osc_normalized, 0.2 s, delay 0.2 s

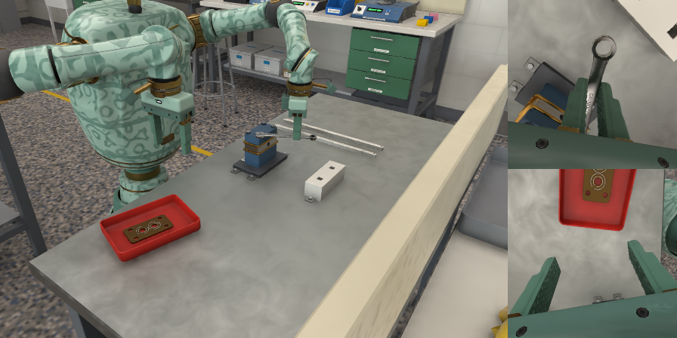R 451 -243 211, 0 0 -100, -100 -4 0, 74. L 566 113 127, 0 0 -100, 46 -89 0, 12. Base. Camera 1073 -791 629, -50 69 -51, 81 59 0

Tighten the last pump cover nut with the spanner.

[0.000, 0.000, 0.000, 0.000, 0.000, 0.000, -0.34, 0.016, -0.157, -0.004, -0.004, 0.011, -0.364, 0.99, 0.000, 0.000, 0.000]
